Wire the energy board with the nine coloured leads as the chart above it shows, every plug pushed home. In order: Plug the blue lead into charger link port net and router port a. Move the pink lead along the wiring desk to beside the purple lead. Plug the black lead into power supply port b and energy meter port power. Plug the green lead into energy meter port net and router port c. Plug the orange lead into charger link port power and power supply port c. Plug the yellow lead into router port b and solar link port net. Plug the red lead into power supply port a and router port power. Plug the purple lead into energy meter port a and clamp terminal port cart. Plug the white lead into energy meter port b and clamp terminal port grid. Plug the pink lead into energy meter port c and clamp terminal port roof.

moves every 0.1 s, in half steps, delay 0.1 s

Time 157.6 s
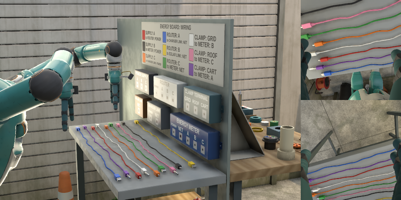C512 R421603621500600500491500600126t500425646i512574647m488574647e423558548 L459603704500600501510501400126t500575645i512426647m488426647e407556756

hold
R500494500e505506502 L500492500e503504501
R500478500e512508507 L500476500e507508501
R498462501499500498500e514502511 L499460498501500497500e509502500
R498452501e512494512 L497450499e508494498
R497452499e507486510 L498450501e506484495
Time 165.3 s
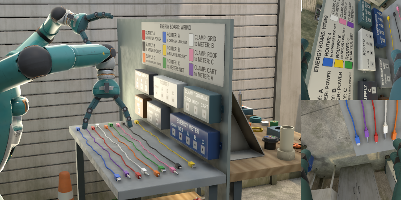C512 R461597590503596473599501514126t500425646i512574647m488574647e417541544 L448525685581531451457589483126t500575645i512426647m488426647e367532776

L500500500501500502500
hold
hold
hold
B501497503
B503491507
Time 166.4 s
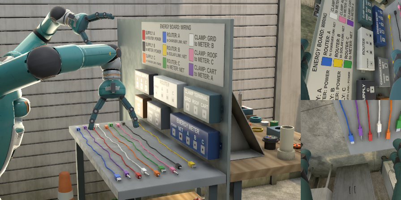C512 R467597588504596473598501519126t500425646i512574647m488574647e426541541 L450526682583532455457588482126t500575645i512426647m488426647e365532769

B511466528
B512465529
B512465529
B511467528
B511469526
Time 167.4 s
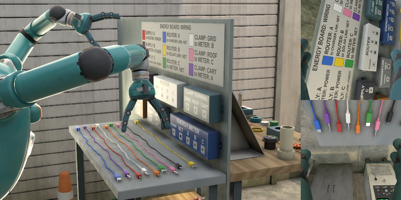C512 R493598584509596475592501538126t500425646i512574647m488574647e462541530 L457526673591532472461588473126t500575645i512426647m488426647e357532742

B502494505
hold
hold
hold
hold
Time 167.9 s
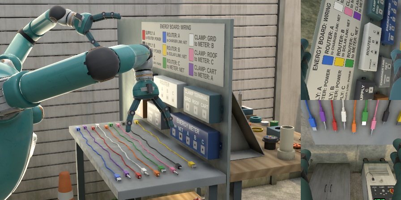C512 R496597584510596475592501540126t500425646i512574647m488574647e466541529 L458526672591532474462588473126t500575645i512426647m488426647e356532739

hold
R496508511496504497500t500508500i500492500m500492500 L498510505503498505500t500492500i500509500m500509500
R492516526492508493500t500512500i500488500m500488500 L497522512505494511500t500488500i500512500m500512500
R488528544486512489500t500511500i500489500m500489500 L496538520509490518500t500489500i500511500m500511500
R483536557480516485500t500509499i500490499m500490499 L494554525509486524500t500491499i500511499m500511499
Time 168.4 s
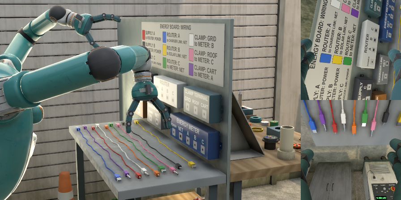C512 R495599587511595472593500537117t500432646i512566647m488566647e467541532 L458528674590536476459587474117t500568646i512434647m488434647e357532739

R481542562479518483500t500507500i500489500m500489500e518496602 L494562529511484528500t500493500i500511500m500511500
R481540562481518483500t500506500i500489500m500489500e508488605 L492562530512484530500t500494500i500511500m500511500
R486530549485514487500t500506500i500488500m500488500e501490590 L492560530512484530500t500494500i500512500m500512500
R490520531489508492500t500507500i500489500m500489500e496490562 L492562530515484531500t500493500i500512500m500512500
R495508513496504495500t500507500i500489500m500489500 L494562529514484529500t500492500i500512500m500512500
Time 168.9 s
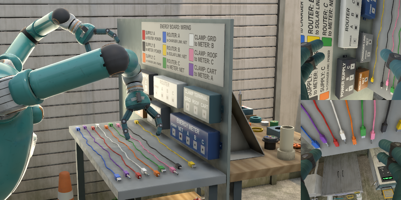C512 R490609602518586453597492523089t500444646i512550647m488550647e471540558 L456545682580560494441577475089t500556646i512450647m488450647e360531738

Rt500508500i500488500m500488500 L493562528512484530500t500492500i500512500m500512500
Rt500509500i500488500m500488500 L494562529513484532500t500491500i500512500m500512500
Rt500509500i500488500m500488500 L494562529512484530500t500491500i500512500m500512500
Rt500509500i500488500m500488500 L495564531512484530500t500491500i500512500m500512500e535498490
Rt500510500i500488500m500488500 L495564531514484529500t500489500i500512500m500512500e535498490
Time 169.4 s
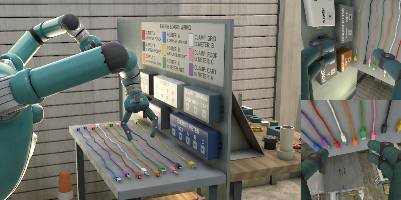C512 R490610603519585451597491521060t500456646i512533647m488533647e470539561 L453563691559580513425560473059t500544646i512468647m488468647e369531737

Rt500512500i500494500m500494500 L494562529514484529500t500488500i500505500m500505500e539500488
Rt500512500i500494500m500494500 L496564529512484530500t500488500i500505500m500505500e541504489
Rt500513500 L496564529512484530500t500487500i500503500m500503500
Rt500504499i500496499m500496499 L495564531514484529500t500496499i500505499m500505499
Rt500516495i500486496m500486496 L495564531514484529500t500485495i500514496m500514496
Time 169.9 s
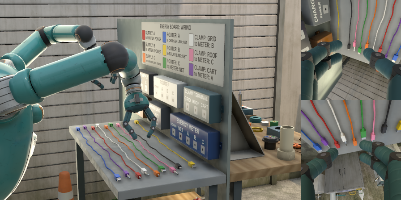C512 R490610603519585451597491521031t500473646i512521647m488521647e470539561 L451581699532590530415541467031t500527646i512479647m488479647e379531734

Rt500504499i500498499m500498499 L497564530512484530500t500496499i500502499m500502499
Rt500514496i500491497m500491497 L497564530512484530500t500486496i500508497m500508497
Rt500497502i500506502m500506502 L495564531514484529500t500503502i500494502m500494502
L494564529514486529500i500494502m500494502e542518482
L495560527512486525500e542520482
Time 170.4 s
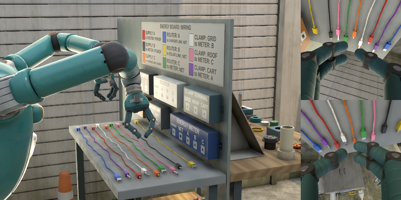C512 R490610603519585451597491521010t500486643i512513645m488513645e470539561 L449599708500590544412520457010t500514643i512487644m488487644e392538730

L499544521509488520500
L498530514506492513500
L499514507503498505500
hold
hold
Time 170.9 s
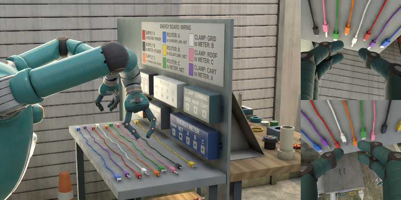C512 R490610603519585451597491521022t500480645i512519647m488519647e470539561 L448610714481585550413509451022t500520645i512481647m488481647e400542727

R491502486498502496500t500498500i500502500m500502500 L485500501504498498500t500502500i500498500m500498500
R478502468497506493500 L465502501507494497500e486484507
R462502447494510487500e494476474 L438504501513492496500e475472508
R448504427490512483500e495480485 L417506502517490494500e468476513
R442506421489512481500e497492484 L410510503519488493500e469476510
